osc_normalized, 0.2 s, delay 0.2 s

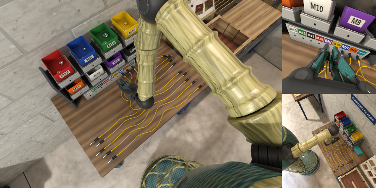R 716 -199 99, 89 -2 -45, -3 -100 -1, 12. Camera 306 33 984, 29 -28 -92, -72 -70 -2

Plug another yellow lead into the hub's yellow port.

[0.018, -0.044, -0.017, 0.004, -0.001, -0.028, 1.00]
